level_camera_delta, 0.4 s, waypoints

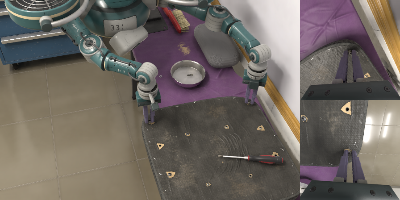R 6 1080 863, 4 100 -3, -98 3 -20, 10. L 393 1080 959, 4 100 -4, 96 -5 -27, 10. Camera 1170, 1 75 66, 100 -1 0

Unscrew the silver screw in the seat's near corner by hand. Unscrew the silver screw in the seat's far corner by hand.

R500500500498482502515 L500500500500482501515
